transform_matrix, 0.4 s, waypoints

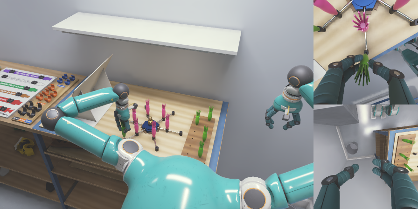R 359 -272 328, 16 1 -99, 0 100 1, 31, tips 0 -25 145, 12 24 147, -12 23 147. L 323 389 104, 2 4 -100, -54 -84 -5, 9, tips 0 13 144, 12 -14 146, -12 -13 146. Base. Camera -486 -124 975, 74 30 -60, 38 -92 0
right matrix: -0.987 -0.001 0.159 0.359 0.000 1.000 0.006 -0.272 -0.159 0.006 -0.987 0.328; gripper: 0.031; thumb: 0.000 -0.025 0.145; index: 0.012 0.024 0.147; middle: -0.012 0.023 0.147
left matrix: 0.841 -0.541 0.019 0.323 -0.541 -0.840 0.043 0.389 -0.007 -0.046 -0.999 0.104; gripper: 0.009; thumb: 0.000 0.013 0.144; index: 0.012 -0.014 0.146; middle: -0.012 -0.013 0.146
base: 0.000 0.000 0.000

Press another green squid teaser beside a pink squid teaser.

right thumb: 0.000 -0.024 0.146
left matrix: 0.841 -0.541 0.012 0.323 -0.541 -0.840 0.037 0.387 -0.010 -0.038 -0.999 0.097; gripper: 0.000; thumb: 0.000 -0.022 0.121; index: 0.012 0.017 0.129; middle: -0.012 0.017 0.129
